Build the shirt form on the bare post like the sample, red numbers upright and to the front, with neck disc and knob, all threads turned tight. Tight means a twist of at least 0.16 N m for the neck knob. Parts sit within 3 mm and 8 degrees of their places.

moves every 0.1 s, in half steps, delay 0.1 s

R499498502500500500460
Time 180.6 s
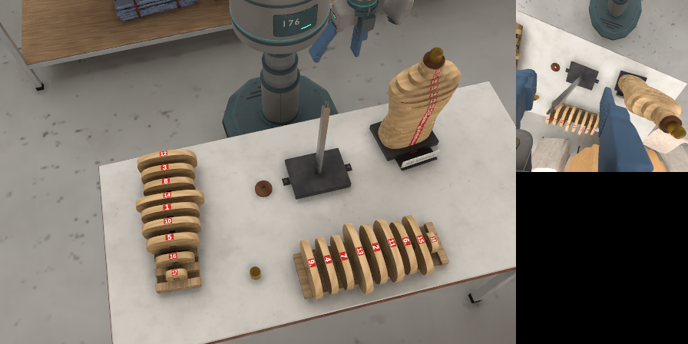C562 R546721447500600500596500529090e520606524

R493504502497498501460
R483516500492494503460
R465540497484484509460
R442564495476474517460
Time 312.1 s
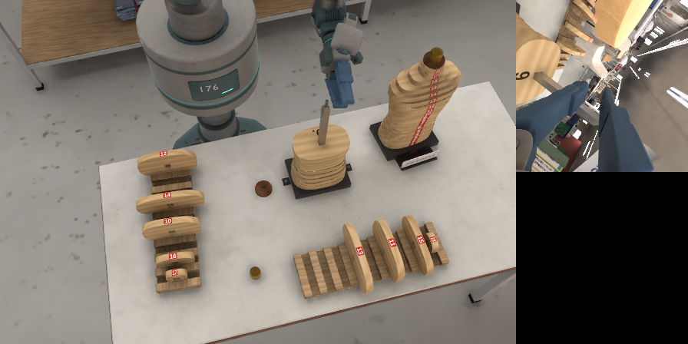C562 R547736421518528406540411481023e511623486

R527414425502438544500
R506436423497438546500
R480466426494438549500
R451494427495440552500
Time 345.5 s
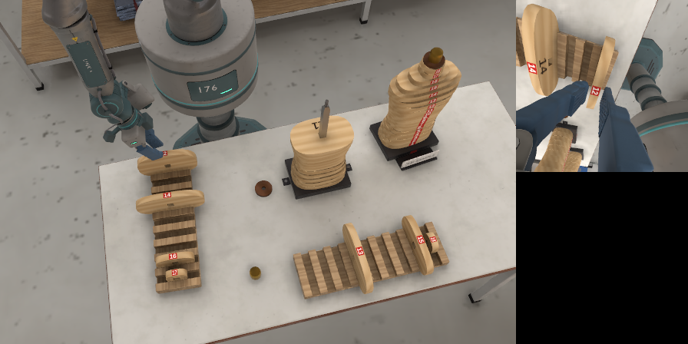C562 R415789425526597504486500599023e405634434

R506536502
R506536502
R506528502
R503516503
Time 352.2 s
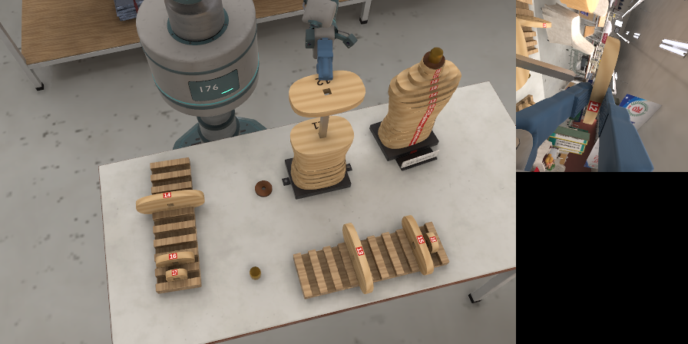C562 R529720426496500400500400500017e517627493

R499506502
R501510503500502500500
R499518502
R499524502498502499500
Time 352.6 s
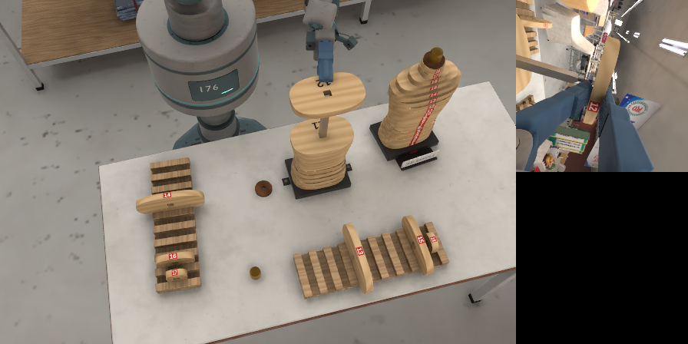C562 R529723426495500400500400500017e520630493

R497528501
R497532501
R497538501
R497548501
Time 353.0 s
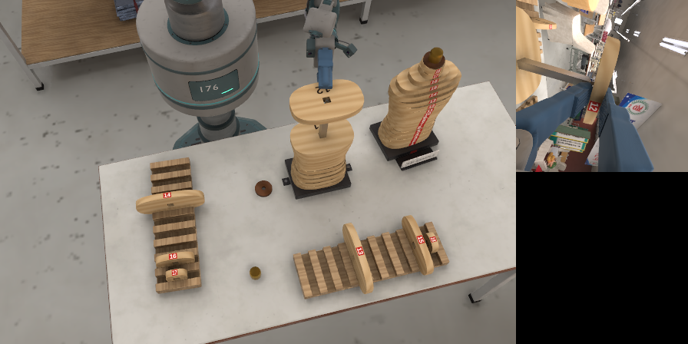C562 R529731426494499400500400501017e526637492

R497566501
R496582499502500501500
R497580501
R496570500
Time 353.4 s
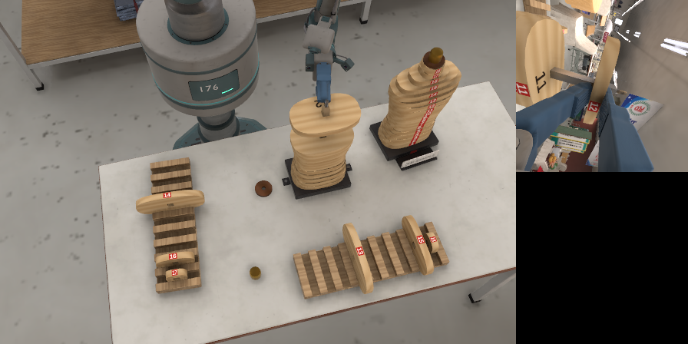C562 R530746426495499400500400501017e536652491

R496550500
R497530501
hold
R497500501
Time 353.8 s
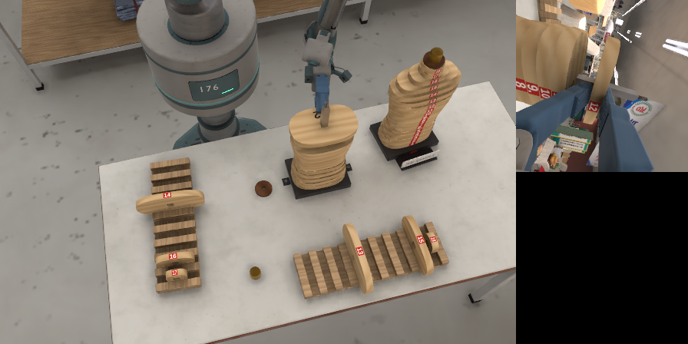C562 R530754426495500400500400500017e540660491

hold
hold
R497498501500500500510
R497498501500500500506
hold
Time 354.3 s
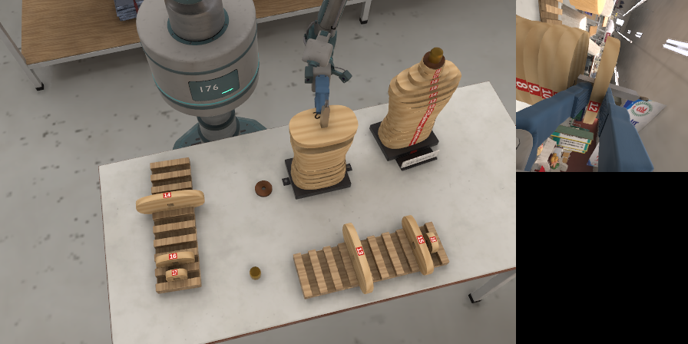C562 R530754426495500400500400500024e539660491

hold
R497494501
hold
hold
hold
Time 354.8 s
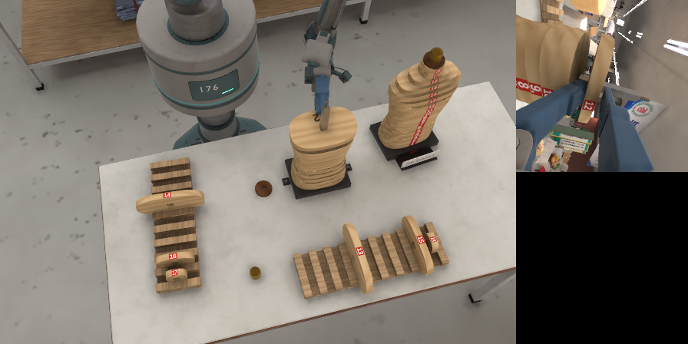C562 R530755426495501400500400499026e539660491

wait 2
R498494506
R497494514
R500494528
R503494546
R518488554507494509500
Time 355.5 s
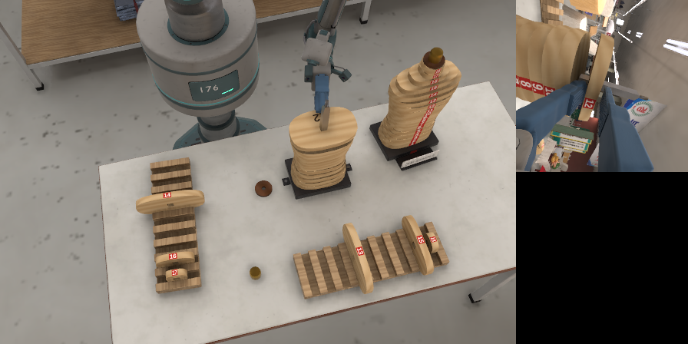C562 R530755429495500400500400500026e540660496

R538480551518484520500
R560476528531476529500
R579476501540468535500
R592480474545462539500
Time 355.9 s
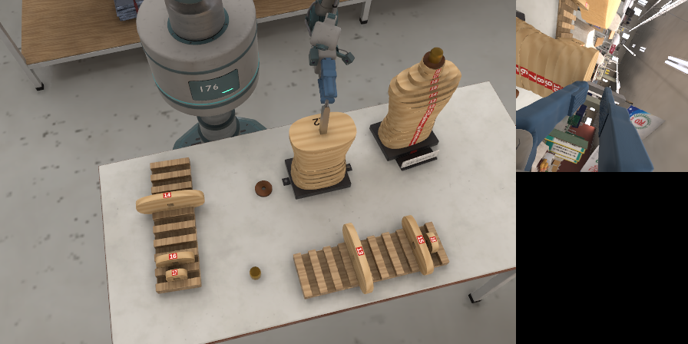C562 R540751437506515401517402486023e531643501

R596488447546456537500
R590498423542454536500
R580508405539452532500
R567518393533450530500
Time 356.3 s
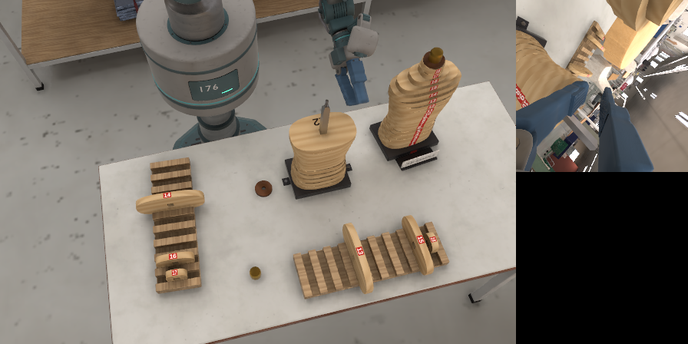C562 R559749425525548416548418468023e515627483

R551526387530448527500
R535536383526450527500
R520542381524450527500
R508548381521452528500
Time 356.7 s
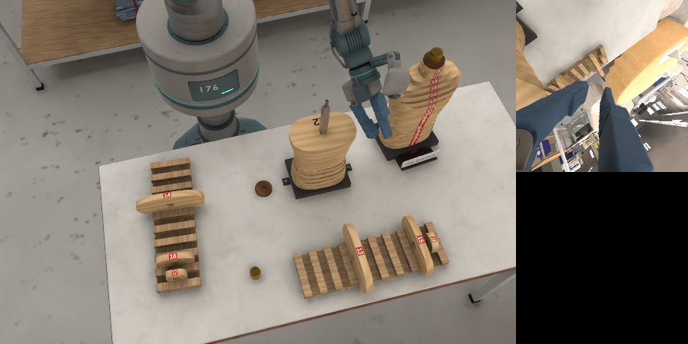C562 R569756401538569439574437476023e507628461

R493552381519454529500
R479560382517454534500
R464570379514454540500
R451578378513456548500
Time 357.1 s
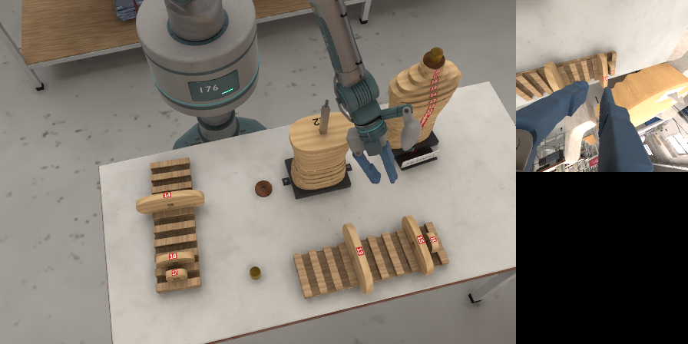C562 R568768377537585462591459497023e503640441

R439582382509462553500
R437572403505470549500
R445554431502482539500
R465528463499492525500
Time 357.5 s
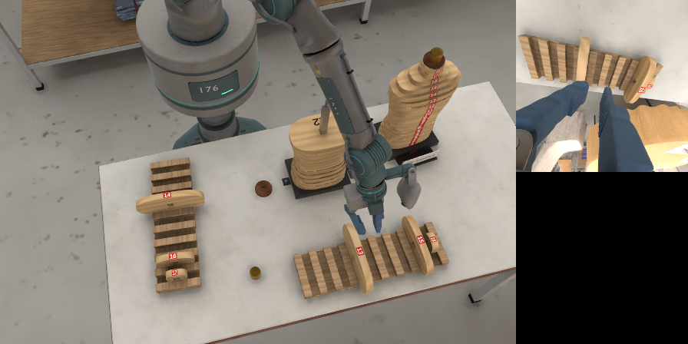C562 R556784354513596475598492519023e504660427

R484512487
hold
hold
R499498502500500500500
